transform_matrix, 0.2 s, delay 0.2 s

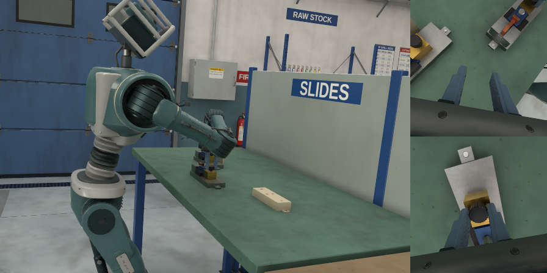R 420 94 74, 0 -1 -100, -100 3 0, 27. L 393 374 153, 30 -50 -82, -86 -51 0, 36. Base. Camera -231 -1392 451, 38 91 -15, 93 -37 7
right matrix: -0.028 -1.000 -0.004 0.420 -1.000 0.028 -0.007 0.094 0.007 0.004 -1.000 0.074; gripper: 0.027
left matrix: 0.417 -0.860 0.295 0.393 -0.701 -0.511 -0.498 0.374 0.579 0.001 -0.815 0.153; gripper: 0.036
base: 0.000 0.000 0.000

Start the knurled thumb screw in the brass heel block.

right matrix: -0.026 -1.000 -0.005 0.420 -1.000 0.026 -0.006 0.095 0.006 0.005 -1.000 0.074; gripper: 0.042
